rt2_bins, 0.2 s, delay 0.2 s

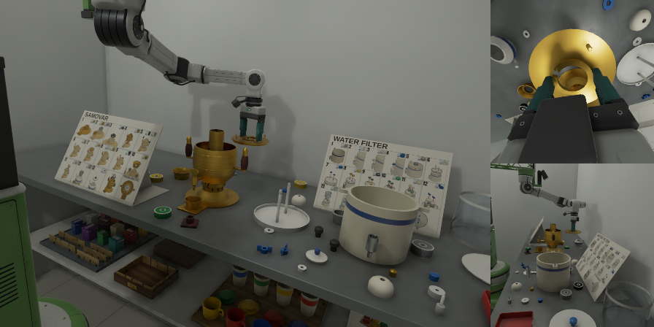R 759 -246 226, 0 0 -100, -25 -97 0, 75. Base. Camera -353 -776 469, 86 42 -28, 46 -88 9

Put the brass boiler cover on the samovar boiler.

0 104 135 153 129 129 99 79 128 128 128
